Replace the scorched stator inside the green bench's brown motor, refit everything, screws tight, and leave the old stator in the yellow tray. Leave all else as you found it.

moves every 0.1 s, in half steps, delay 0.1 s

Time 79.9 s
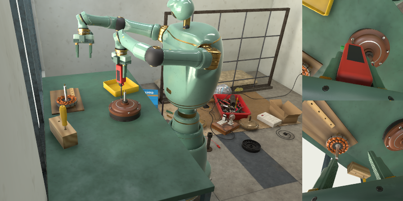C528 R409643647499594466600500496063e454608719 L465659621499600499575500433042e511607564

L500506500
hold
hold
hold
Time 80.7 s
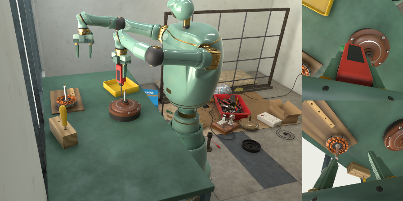C528 R409643647499594466600500496063e454608719 L465658622499600499575500433042e511607564

hold
hold
L501508498
L501506498
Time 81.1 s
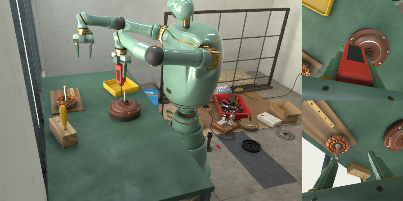C528 R409643647499594466600500496063e454608719 L465658622499600499575500434042e511607564

hold
hold
L502500501
L500494500
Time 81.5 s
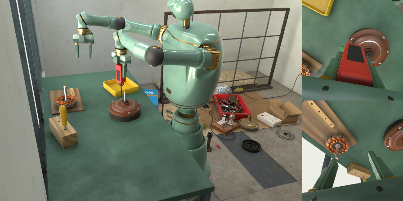C528 R409643647499594466600500496063e454608719 L465658621499600499575500434042e511607564

L498488499
L494484498
L488486496
L485488493
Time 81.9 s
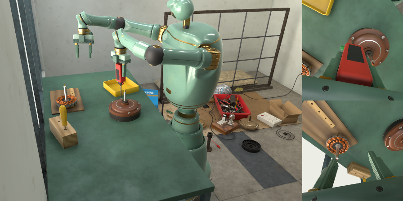C528 R409643647499594466600500496063e454608719 L464657621499600499575500434042e511606564

L481480488
L479470478
L477474454
L475488427
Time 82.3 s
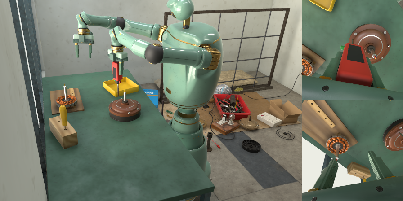C528 R408643647499594466600500496063e454608719 L460653618499600499575500434042e511604565

L475496412
L477498413
L483496434499498502500
L489498456
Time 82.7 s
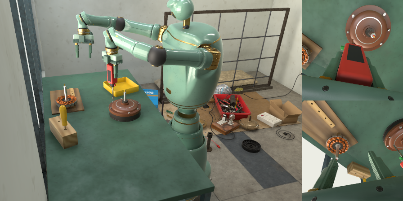C528 R408643647499594466600500496063e454608719 L454652601499600499575500433042e514605559

L494498478
hold
hold
hold
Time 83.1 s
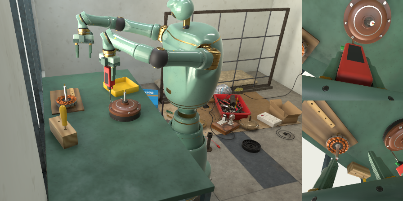C528 R408643647499594466600500496063e454608719 L452652595499600499575500434042e515606556

hold
hold
L504496501
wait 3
L502500501
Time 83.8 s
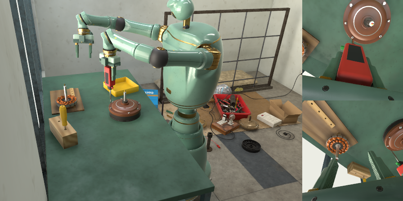C528 R409643647499594466600500496063e454608719 L453651595499600499575500434042e515606556

L500514500500502500500
L499528502
L499532502
L502528501
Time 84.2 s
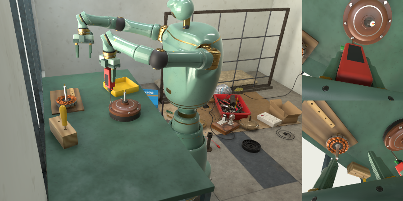C528 R409643647499594466600500496063e454608719 L452655595499600499575500434042e515608556

L503518500500500500500
L503510500
L502510501
hold
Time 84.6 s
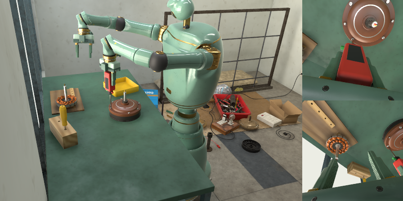C528 R409642647499594466600500496063e454608719 L453659595499600499575500433042e514611556

hold
hold
hold
L501508498
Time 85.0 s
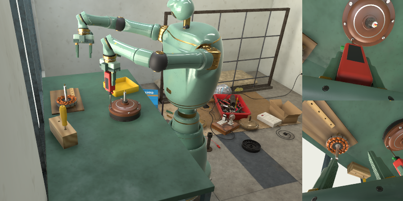C528 R409643647499594466600500496063e454608719 L453659595499600498575500433042e514611556

hold
hold
hold
hold
